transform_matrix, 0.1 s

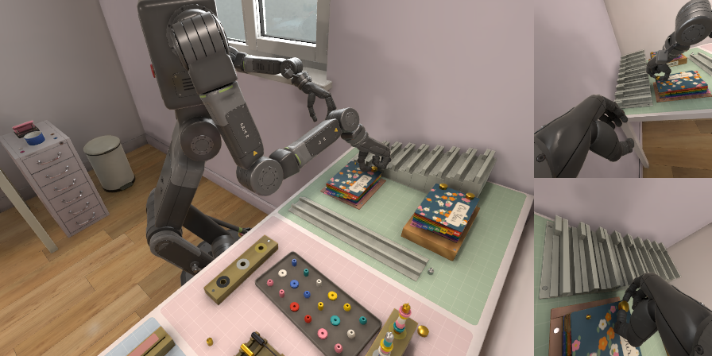R 483 -233 39, 2 -16 -99, 98 -20 5, 6, tips 17 32 106, 18 62 107, 6 45 63, -10 43 56, -22 42 51. L 432 56 112, -6 -37 -93, -80 58 -18, 31, tips 15 -24 124, 21 -70 125, 4 -69 125, -12 -70 122, -28 -72 109. Base. Camera -50 -902 644, 20 77 -60, 95 -30 -7
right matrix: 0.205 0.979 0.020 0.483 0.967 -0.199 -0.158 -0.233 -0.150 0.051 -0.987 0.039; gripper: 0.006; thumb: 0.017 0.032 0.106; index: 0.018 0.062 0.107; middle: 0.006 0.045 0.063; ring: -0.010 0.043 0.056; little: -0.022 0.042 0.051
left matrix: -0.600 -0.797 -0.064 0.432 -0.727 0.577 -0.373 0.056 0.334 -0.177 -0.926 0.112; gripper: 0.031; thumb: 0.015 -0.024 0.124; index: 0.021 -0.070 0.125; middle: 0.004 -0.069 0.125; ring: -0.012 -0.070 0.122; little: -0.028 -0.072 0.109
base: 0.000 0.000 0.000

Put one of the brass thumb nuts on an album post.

right matrix: 0.552 0.833 -0.043 0.483 0.819 -0.551 -0.162 -0.233 -0.159 0.054 -0.986 0.039; gripper: 0.000; thumb: 0.018 0.037 0.104; index: 0.019 0.056 0.106; ring: -0.010 0.042 0.057
left matrix: -0.601 -0.797 -0.064 0.432 -0.727 0.577 -0.372 0.056 0.333 -0.177 -0.926 0.113; middle: 0.004 -0.070 0.125
